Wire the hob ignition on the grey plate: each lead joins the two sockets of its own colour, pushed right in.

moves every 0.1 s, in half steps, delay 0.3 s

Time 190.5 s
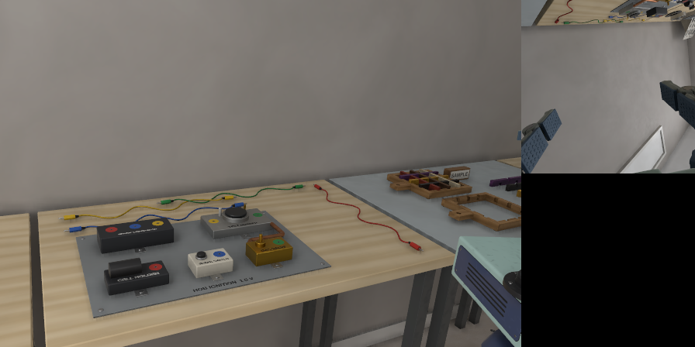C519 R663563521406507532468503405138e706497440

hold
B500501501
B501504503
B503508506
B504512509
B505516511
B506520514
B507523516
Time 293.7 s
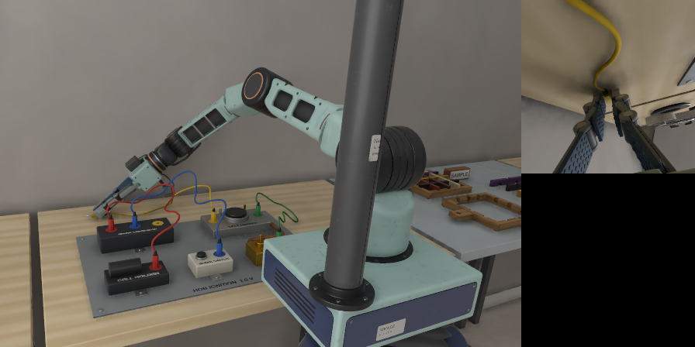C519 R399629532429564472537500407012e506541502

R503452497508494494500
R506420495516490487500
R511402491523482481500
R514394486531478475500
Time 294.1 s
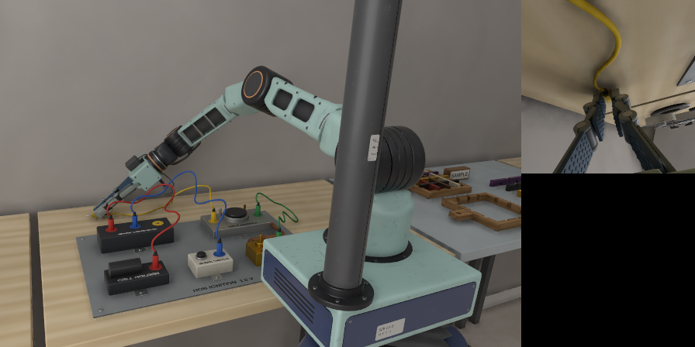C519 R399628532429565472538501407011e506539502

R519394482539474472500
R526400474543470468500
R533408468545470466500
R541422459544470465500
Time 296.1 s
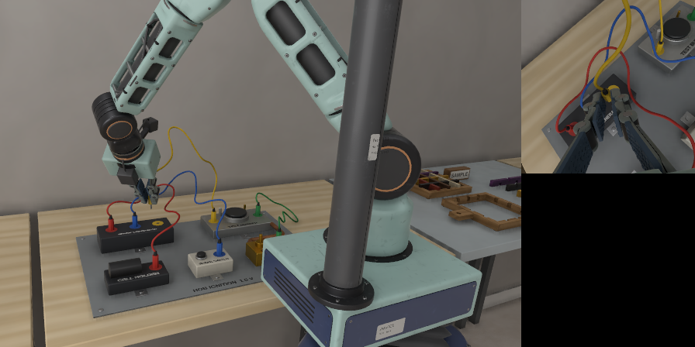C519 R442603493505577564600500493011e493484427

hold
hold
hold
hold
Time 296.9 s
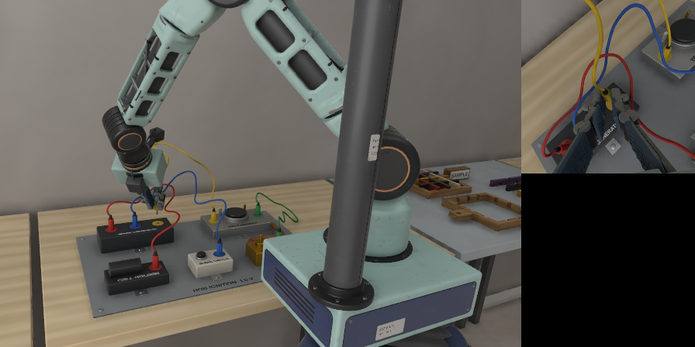C519 R443608499504577563600500493011e490487430

R502516499
R502516499
R500516500
R500518500
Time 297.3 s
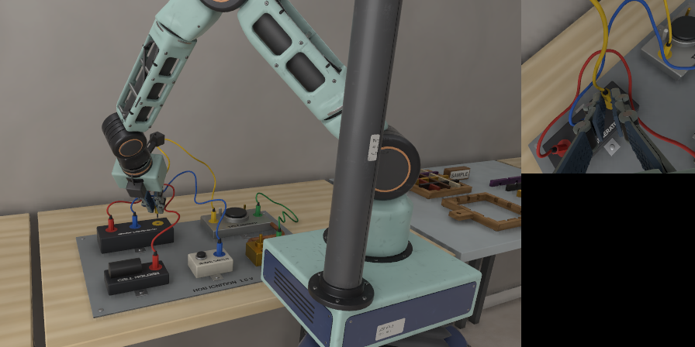C519 R443611499504576565600500493011e488489428

R498518501
R500518500
hold
hold
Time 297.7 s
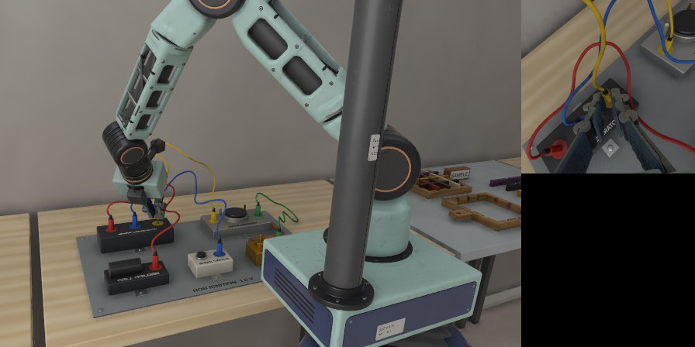C519 R444614499504576565600500493011e486491428

R500512500
hold
hold
R500514500
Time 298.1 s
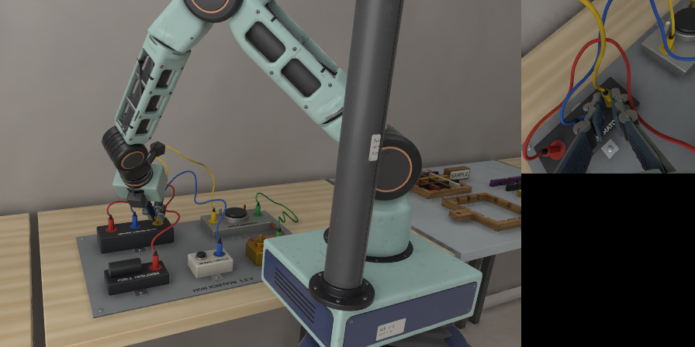C519 R444615499504575566600501493011e485492427

R500518497
R500520497
R500522497496498501500
R500524497493498501500
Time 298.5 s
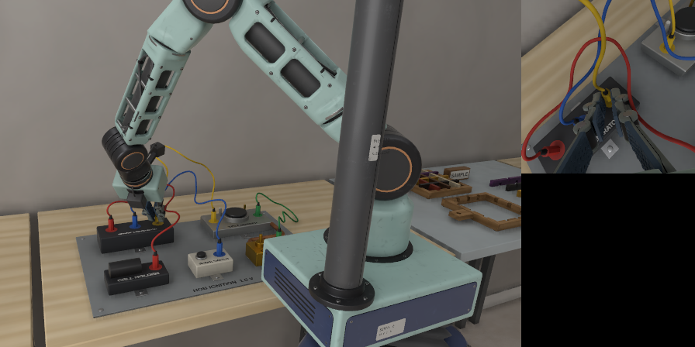C519 R444616499504575566600501493011e485493427

R500526497
R499530496
R499532496
R499534496492500499500
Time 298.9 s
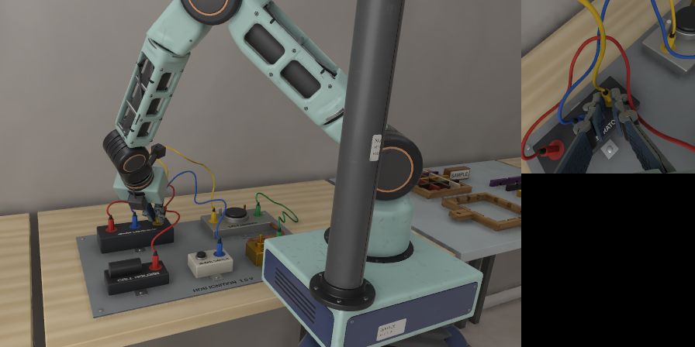C519 R444616499503575566600501493011e484493426

R499536496
R499538496
R499540496
hold
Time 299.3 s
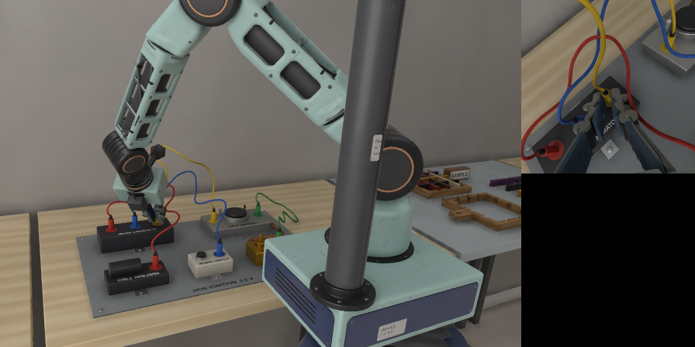C519 R444617499504575567600501493011e484494426

hold
R499526496
R500514497
R500506497494498499500
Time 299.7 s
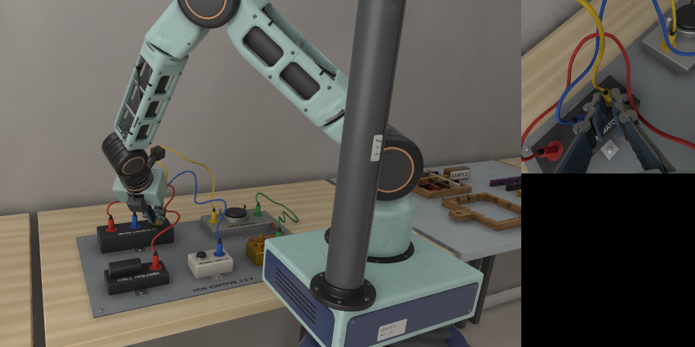C519 R443617499504575567600501493011e483494426

R500500500497500500500
R500498500
hold
R500498497
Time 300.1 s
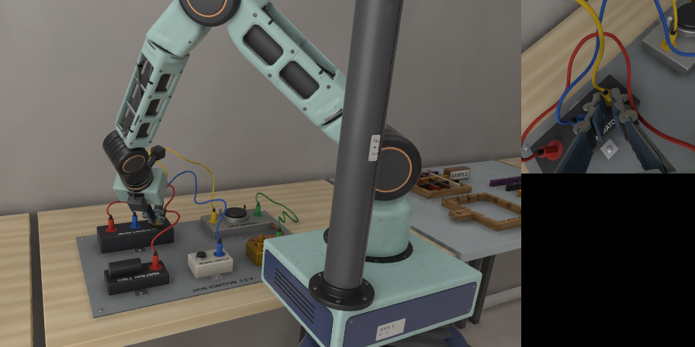C519 R444618499504576565600501493011e484494427

hold
hold
hold
R500498497500500500517
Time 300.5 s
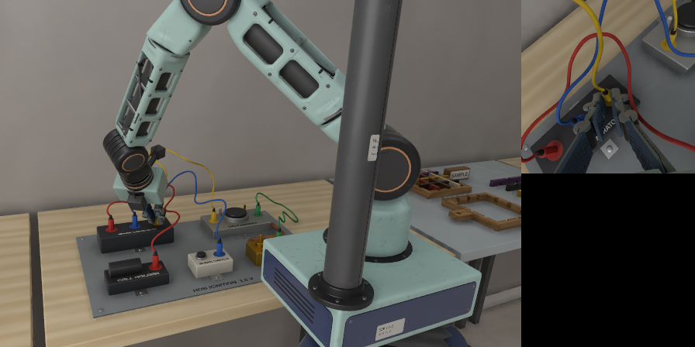C519 R443618499504576565600501493011e484493428

hold
hold
hold
R500498500
R500492497
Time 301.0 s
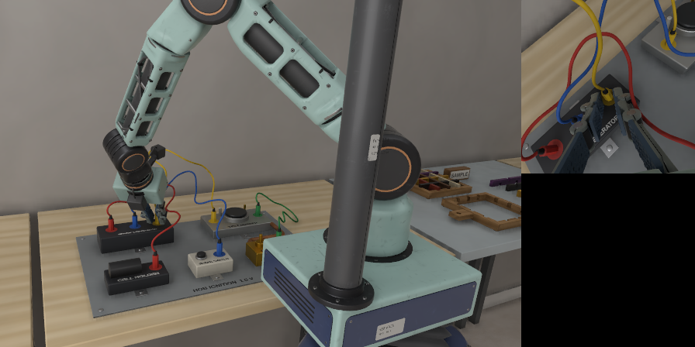C519 R443617499504576565600501493024e484493427

R498474488
R498448476
R499422470497500500500
R498404468492500499500
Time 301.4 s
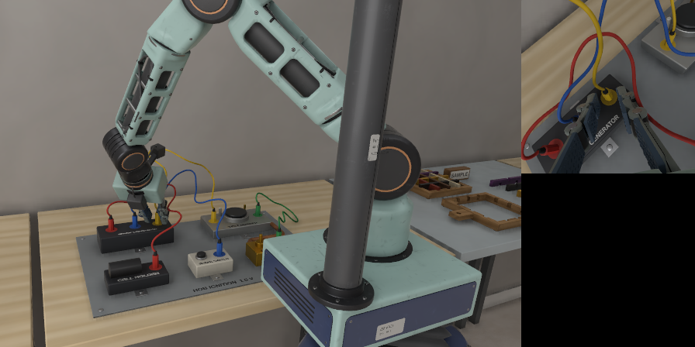C519 R444616499504576565600501493029e485492427

R499398473487500500500
R497394477484500500500
R499402483486500498500
R498416488489500499500
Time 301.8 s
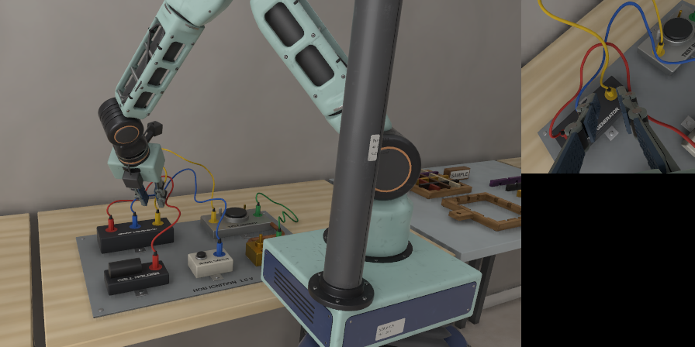C519 R443601493504578563600501493029e496482427

R498440494
R497466497
R499486498500502500500
R500496500
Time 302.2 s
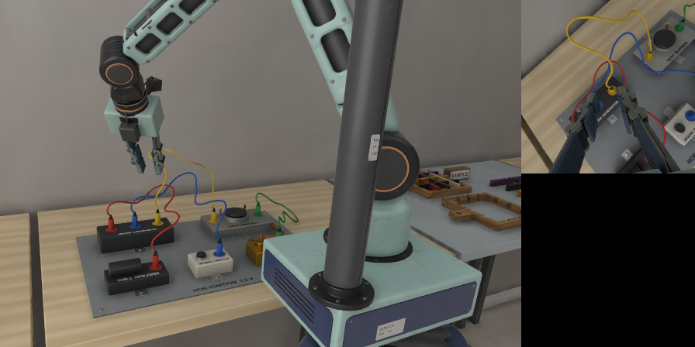C519 R443580488503584554600500494029e511473430

hold
hold
hold
hold
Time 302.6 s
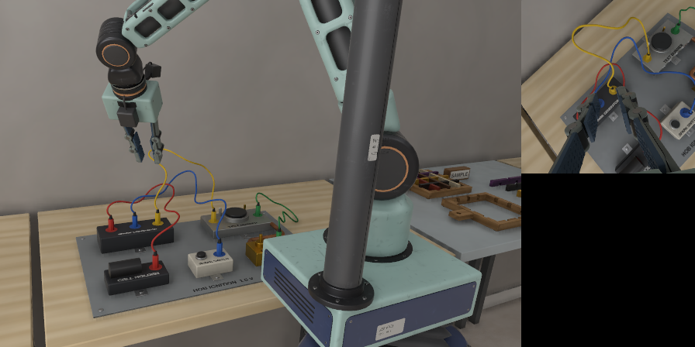C519 R443575488504584554600500493029e513472430

hold
hold
hold
hold
